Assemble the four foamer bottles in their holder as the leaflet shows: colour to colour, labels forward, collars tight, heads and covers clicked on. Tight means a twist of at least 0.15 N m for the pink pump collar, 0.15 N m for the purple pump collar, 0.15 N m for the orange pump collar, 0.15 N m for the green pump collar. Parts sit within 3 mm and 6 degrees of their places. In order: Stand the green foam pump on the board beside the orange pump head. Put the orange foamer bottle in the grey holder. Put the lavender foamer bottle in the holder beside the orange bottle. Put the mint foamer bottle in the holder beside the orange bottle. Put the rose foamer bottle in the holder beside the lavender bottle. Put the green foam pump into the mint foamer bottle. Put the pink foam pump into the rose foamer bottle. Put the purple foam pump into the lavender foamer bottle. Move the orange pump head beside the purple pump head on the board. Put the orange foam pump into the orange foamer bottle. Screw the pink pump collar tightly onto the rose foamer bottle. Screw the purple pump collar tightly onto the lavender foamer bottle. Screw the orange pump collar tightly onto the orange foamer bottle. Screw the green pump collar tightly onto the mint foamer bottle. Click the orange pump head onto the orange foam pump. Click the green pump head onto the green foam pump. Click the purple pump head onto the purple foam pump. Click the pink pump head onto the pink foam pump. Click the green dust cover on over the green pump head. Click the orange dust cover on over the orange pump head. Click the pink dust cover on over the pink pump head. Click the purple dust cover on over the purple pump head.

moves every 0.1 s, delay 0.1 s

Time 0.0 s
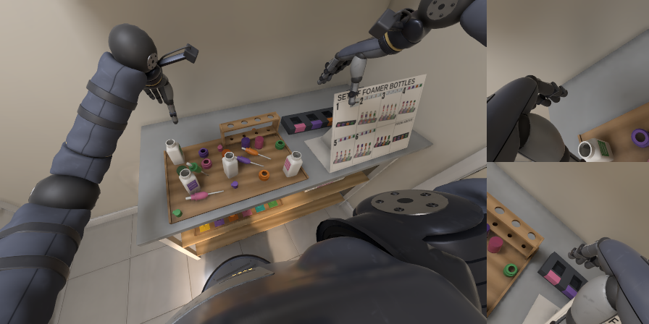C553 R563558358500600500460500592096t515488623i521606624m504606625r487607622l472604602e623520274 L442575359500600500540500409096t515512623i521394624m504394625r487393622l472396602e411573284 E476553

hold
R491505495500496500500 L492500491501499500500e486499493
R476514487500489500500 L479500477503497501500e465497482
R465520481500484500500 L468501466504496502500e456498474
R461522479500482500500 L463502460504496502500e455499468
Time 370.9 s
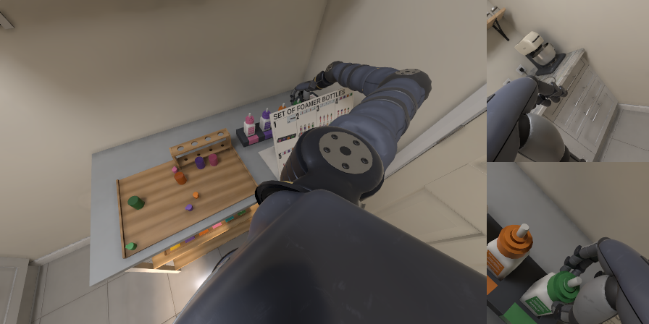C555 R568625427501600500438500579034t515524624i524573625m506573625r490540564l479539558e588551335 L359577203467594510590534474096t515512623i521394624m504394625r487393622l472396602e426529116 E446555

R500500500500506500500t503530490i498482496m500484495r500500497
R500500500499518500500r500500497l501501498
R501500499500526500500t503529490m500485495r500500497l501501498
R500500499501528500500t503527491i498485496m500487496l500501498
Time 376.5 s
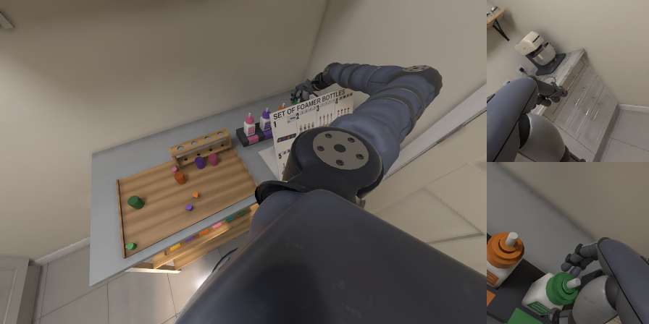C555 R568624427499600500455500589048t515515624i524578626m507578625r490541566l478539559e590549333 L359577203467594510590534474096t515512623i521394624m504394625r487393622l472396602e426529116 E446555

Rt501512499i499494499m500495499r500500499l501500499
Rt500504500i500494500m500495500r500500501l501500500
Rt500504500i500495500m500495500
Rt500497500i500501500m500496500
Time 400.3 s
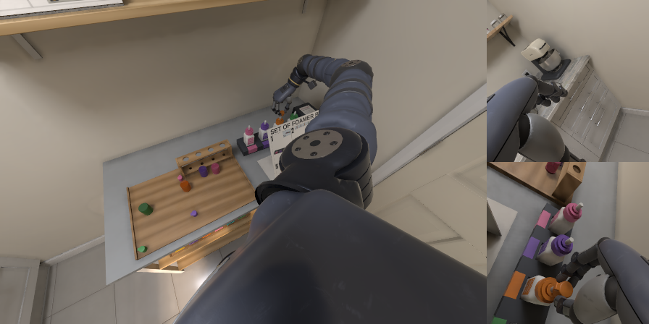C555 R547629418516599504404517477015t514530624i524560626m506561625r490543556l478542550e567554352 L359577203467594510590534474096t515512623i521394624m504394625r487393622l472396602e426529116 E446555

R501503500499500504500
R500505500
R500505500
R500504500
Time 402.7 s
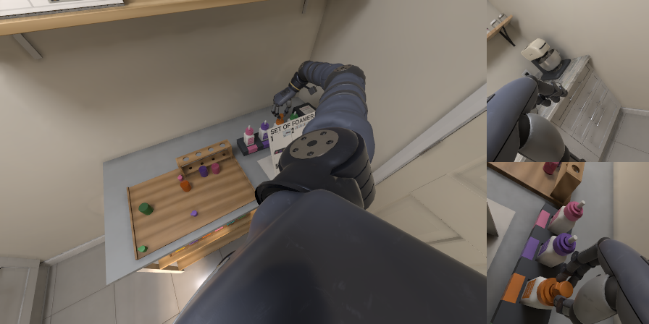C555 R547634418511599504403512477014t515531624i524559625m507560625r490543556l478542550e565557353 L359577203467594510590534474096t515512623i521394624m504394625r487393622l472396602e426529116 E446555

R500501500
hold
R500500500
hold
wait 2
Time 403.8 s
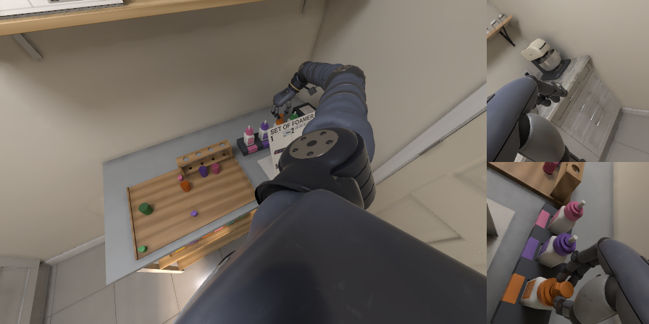C555 R547635418511599504403512477018t515528624i524560625m507562625r490543556l478542550e565557353 L359577203467594510590534474096t515512623i521394624m504394625r487393622l472396602e426529116 E446555

Rt500496500i500505500m500504500
Rt500491500i500511500m500510500r500498504l500499504
Rt500495500l500499503
Rr500498507l501498506
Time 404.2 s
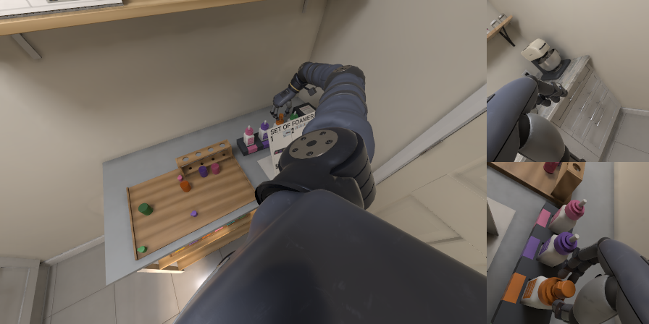C555 R547635418512599503403512477034t515521624i524571625m507571625r490542559l478541553e564557353 L359577203467594510590534474096t515512623i521394624m504394625r487393622l472396602e426529116 E446555

Ri499502500r500499504l500499502
Rr500500504l500500502
Rr500500502l500500502
Rr500500502
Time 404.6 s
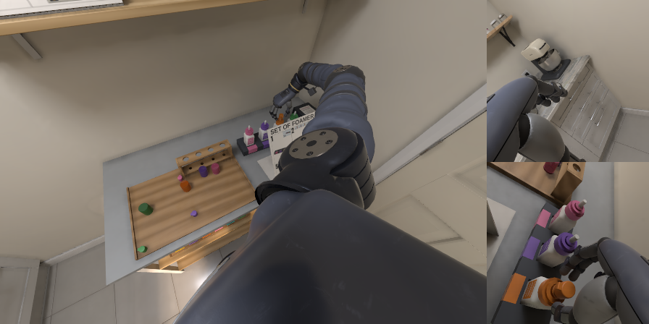C555 R547635418512599503403512477036t515521624i524573625m507573625r490541564l478540556e564557353 L359577203467594510590534474096t515512623i521394624m504394625r487393622l472396602e426529116 E446555

Rr500500502
R500499500l500500502
R500493500r500499501
R500487500l501500501
R500482500
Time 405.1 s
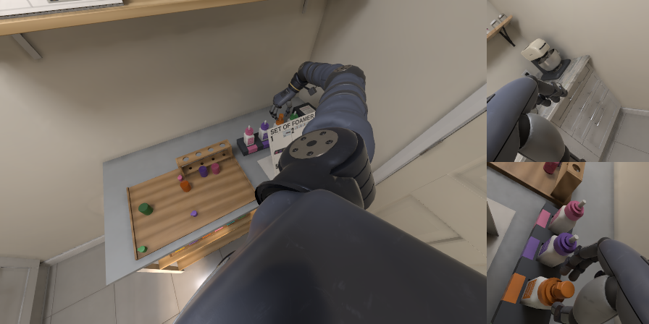C555 R547633418512599503403512477036t515521624i523573625m507573625r490540566l478540559e566556352 L359577203467594510590534474096t515512623i521394624m504394625r487393622l472396602e426529116 E446555

R501481500
R501488499
hold
hold
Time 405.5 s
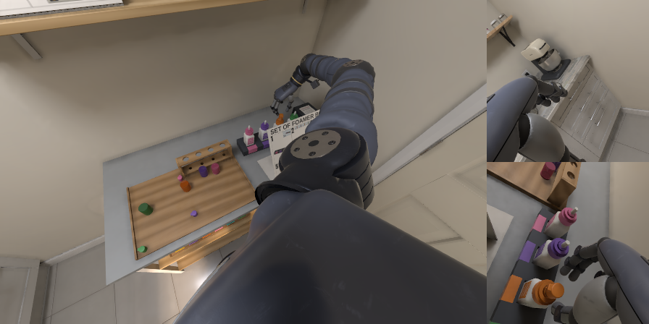C555 R547627418512599504403512477036t515521624i523573625m507573625r490540566l479540559e568553351 L359577203467594510590534474096t515512623i521394624m504394625r487393622l472396602e426529116 E446555

R499501501
hold
R498500498500499500500t500494500i500505500m500505500
R487501485500496501500t500492500i500507500m500507500
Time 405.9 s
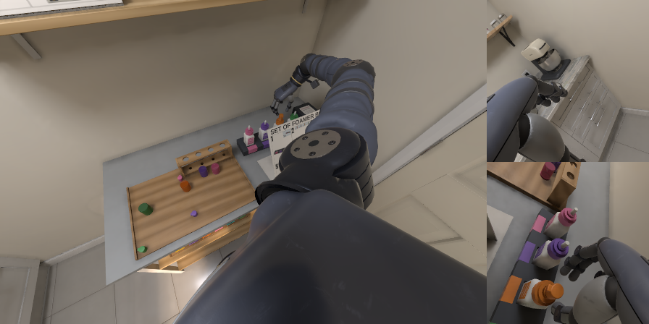C555 R546627418512599503403512477036t515521624i523573625m507573625r490540566l479540559e568554351 L359577203467594510590534474096t515512623i521394624m504394625r487393622l472396602e426529116 E446555

R474503471501493502500
R466504463501491503500
R464504460501490503500
R463504460500490503500
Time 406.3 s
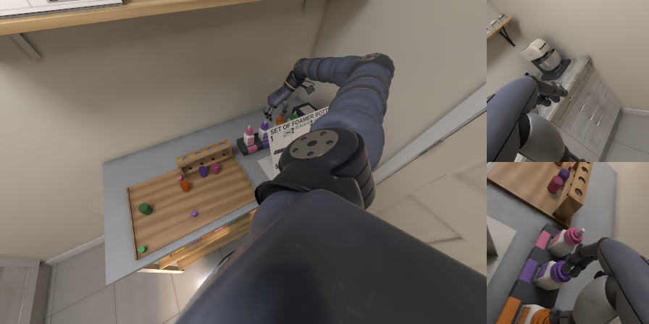C555 R537629408509599506406510468050t515514624i523579625m507579625r490540566l479540559e574548347 L359577203467594510590534474096t515512623i521394624m504394625r487393622l472396602e426529116 E446555

R463505461500490503500
R462505461500490504500
R462505461500490504500
R463504461500490503500
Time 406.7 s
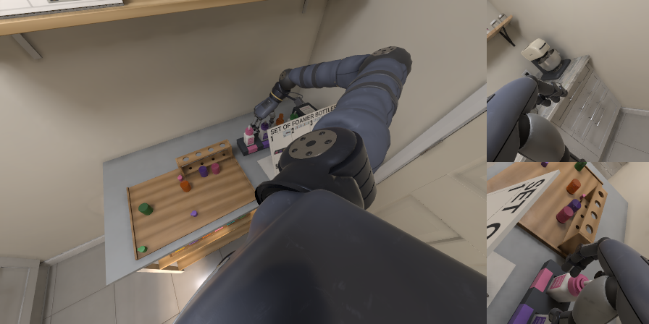C555 R518631388503600507412506452051t515513624i524579625m507580625r490540566l479540559e578544345 L359577203467594510590534474096t515512623i521394624m504394625r487393622l472396602e426529116 E446555

R463504460500490503500
R463505460500490504500
R463505461499490504500
R463505461499490503500
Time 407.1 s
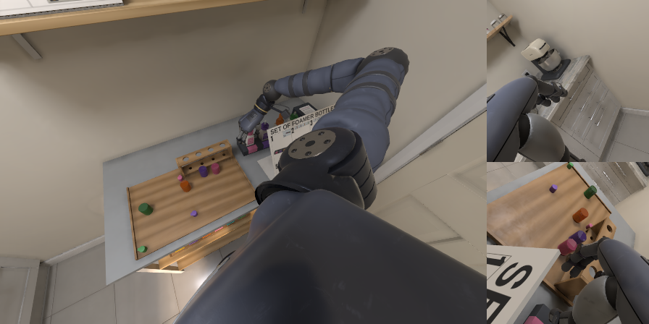C555 R501633371497600508421502439051t515513624i524579625m507580625r490540566l479540559e575547347 L359577203467594510590534474096t515512623i521394624m504394625r487393622l472396602e426529116 E446555

R463505461499490503500
R463505461499490504500
R463505461499490504500
R463504461499490503500
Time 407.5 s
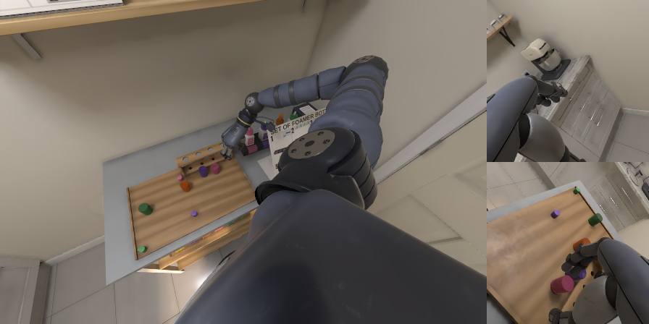C555 R486635355492599506429498429051t515513624i524579625m507580625r490540566l479540559e571551349 L359577203467594510590534474096t515512623i521394624m504394625r487393622l472396602e426529116 E446555

R463504461499490503500e473519512
R462505461499490503500
R462504461499490503500
R463505461499490503500
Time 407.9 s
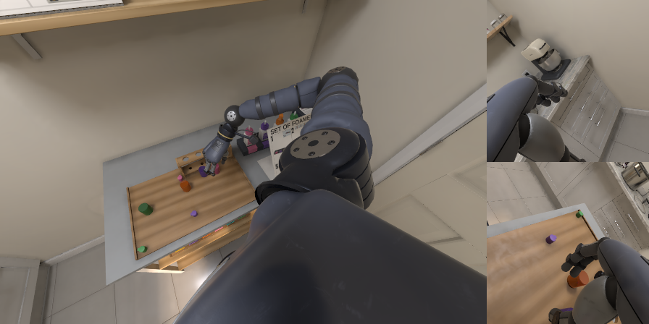C555 R467638336486599503443494418051t515513624i524579625m507580625r490540566l479540559e556563356 L359577203467594510590534474096t515512623i521394624m504394625r487393622l472396602e426529116 E446555

R463504462499490504500
R463504461499490503500
R463505461499490503500e456519503
R463505461498490503500e454519500
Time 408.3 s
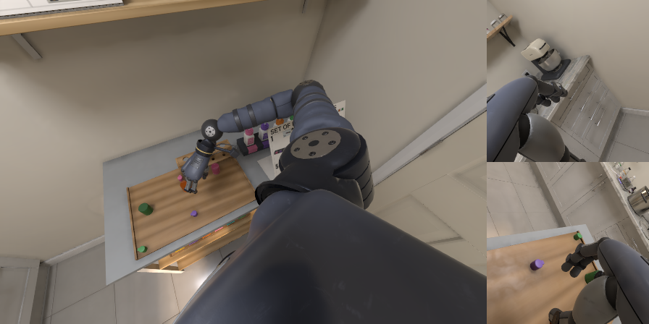C555 R453639321482598499455491411051t515513624i524579625m507580625r490540566l479540559e543571357 L359577203467594510590534474096t515512623i521394624m504394625r487393622l472396602e426529116 E446555

R463505462498490503500e454519497
R463505462498490503500e453519493
R463504462498490503500e452518489
R463504461498490503500e452516486
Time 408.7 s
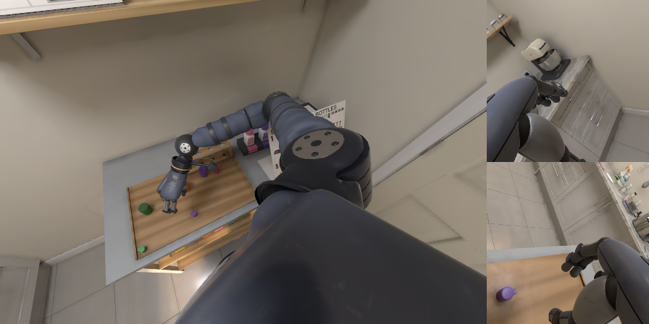C555 R434642301479597493472486405051t515513624i524579625m507580625r490540566l479540559e517581355 L359577203467594510590534474096t515512623i521394624m504394625r487393622l472396602e426529116 E446555

R463505461498490503500
R463505461498490503500
R463506462498490502500
R463510463498490502500e454512470
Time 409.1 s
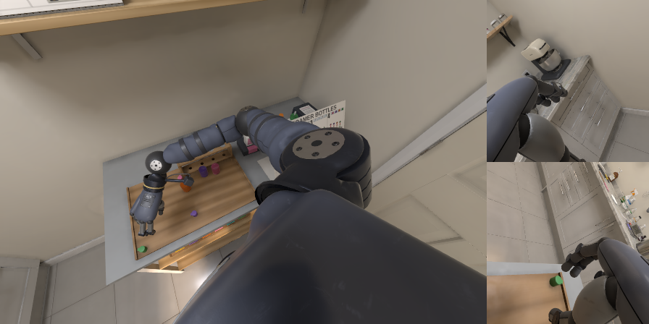C555 R417644284477596486487483402051t515513624i524579625m507580625r490540566l479540559e496588345 L359577203467594510590534474096t515512623i521394624m504394625r487393622l472396602e426529116 E446555

R466516465498491503500e458513467
R476528475498493502500e472517468
R487536486499495501500e484519472
R495525495e494512484
